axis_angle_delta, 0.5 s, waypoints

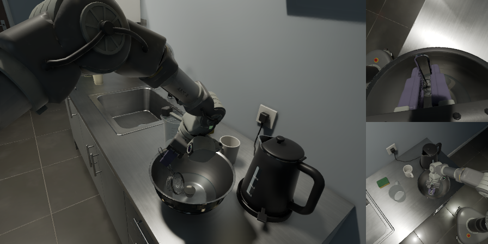R 591 -174 134, 8 47 -88, 98 -18 0, 17. Camera 82 -282 566, 86 11 -49, 17 -98 6

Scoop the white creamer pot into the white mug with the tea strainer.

position: 0.0 0.0 0.2; rotation: 0.98 -0.17 -0.06 0.2; gripper: 0.0
